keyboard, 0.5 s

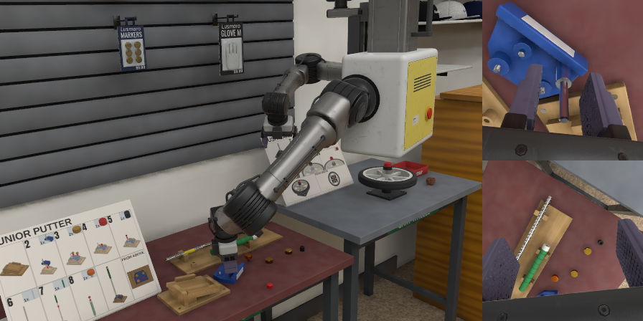R 123 402 1656, 10 88 46, 98 0 -21, 94. L -62 714 1356, 6 98 16, 9 16 -98, 38. Base. Camera 774, -1 27 96, 100 4 0

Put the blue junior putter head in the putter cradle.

L> f14 w2 x38
